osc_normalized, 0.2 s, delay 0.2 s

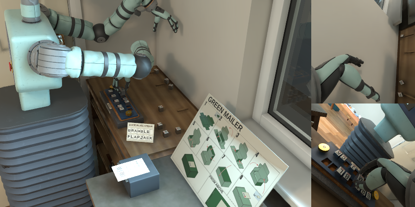R 360 20 102, 0 0 -100, -100 5 0, 14, tips 13 26 104, 21 52 105, 6 53 105. L 597 76 335, 18 12 -98, -81 58 -7, 81, tips 12 10 103, 20 -89 104, 5 -89 105. Base. Camera -42 -1314 933, 33 77 -55, 92 -39 0

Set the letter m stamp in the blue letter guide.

[-0.004, 0.002, -0.012, 0.010, 0.007, 0.008, 1.00, 0.000, 0.000, 0.000, 0.000, 0.000, 0.000, 0.000, 0.000, 0.000, 0.000, 0.000, 0.000, 0.000, 0.000, 0.000, -1.00, 0.000, 0.000, 0.000, 0.000, 0.000, 0.000, 0.000, 0.000, 0.000, 0.000, 0.000, 0.000]
